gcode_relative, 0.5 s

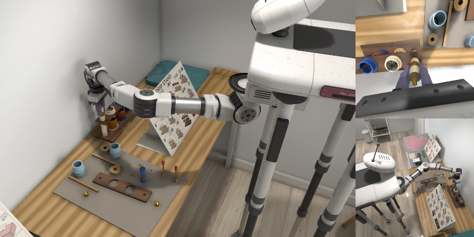R 881 -56 169, 0 0 -100, 0 100 0, 24. Base. Camera 217 1004 1126, 20 -74 -64, -96 -28 1

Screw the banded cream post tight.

G91 G1 X0.9 Y-0.5 Z0.9 A-0.2 B-0.2 C-18.2 S38.7
